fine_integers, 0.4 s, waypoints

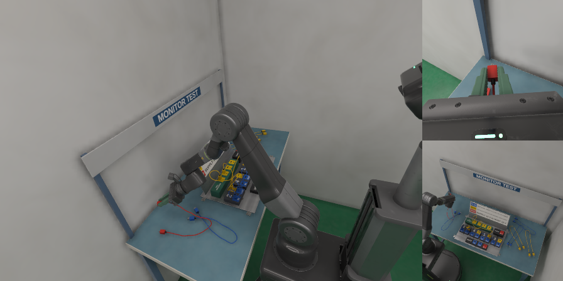R 668 65 191, 74 46 -50, 53 -85 0, 17. Base. Camera 67 501 920, 44 -73 -52, -89 -45 -13
66820,6469,19108,-24028,-6908,-13955,1678,0,0,0

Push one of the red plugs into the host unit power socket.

60811,6645,33466,-24036,-6920,-13956,0,6,-3,0
